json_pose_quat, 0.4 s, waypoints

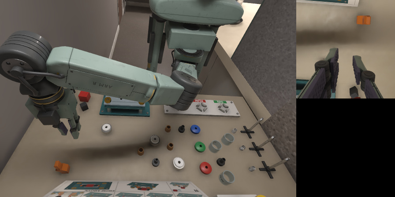R 624 -427 165, -2 1 -100, 6 -100 -1, 23. Base. Camera 862 -238 571, -68 8 -73, 2 100 9
{"arm": {"position": [0.624, -0.427, 0.165], "rotation": [0.004, -1.000, -0.030, 0.010], "gripper": 0.023}, "base": [0.000, 0.000, 0.000]}

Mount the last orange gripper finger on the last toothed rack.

{"arm": {"position": [0.685, -0.473, 0.118], "rotation": [-0.001, -0.999, -0.038, -0.002], "gripper": 0.025}}
